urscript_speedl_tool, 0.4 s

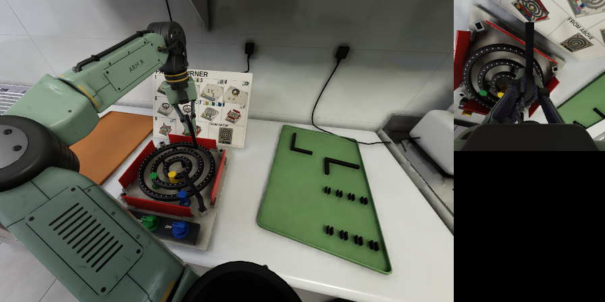R -125 323 476, 8 100 -2, 95 -7 32, 11. Base. Head 11 43. Camera 488, 0 68 73, 100 0 0

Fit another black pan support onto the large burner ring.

speedl(in_tool([-0.034, 0.053, 0.004, -0.11, 0.08, -1.38]), a=5)
rq_move(255)
set_base([0.000, 0.000, 0.000])
set_head([0.00, 0.00])
